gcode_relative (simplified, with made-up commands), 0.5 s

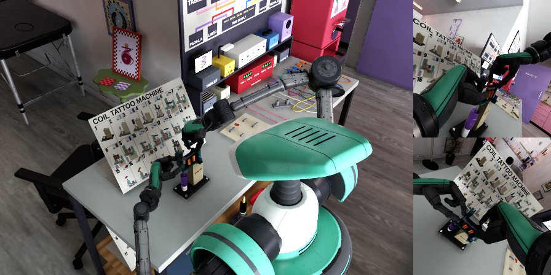R 465 -119 1081, 4 1 -100, 98 19 4, 7, tips 16 31 125, 16 63 126, 6 44 72, -10 41 65, -21 41 57. L 465 -53 1055, -18 -97 -15, -84 23 -49, 1, tips 15 -35 125, 16 -59 125, 7 -44 74, -10 -40 66, -22 -39 60. Base. Camera -223 566 1950, 51 -56 -65, -74 -67 0

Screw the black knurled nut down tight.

T1 G91 G1 X0.0 Y0.0 Z0.0 A0.0 B0.0 C0.0 S0.0
T1 M100 (thumb) -8.6 9.9 -0.7
T1 M100 (index) 8.5 -9.5 -1.4
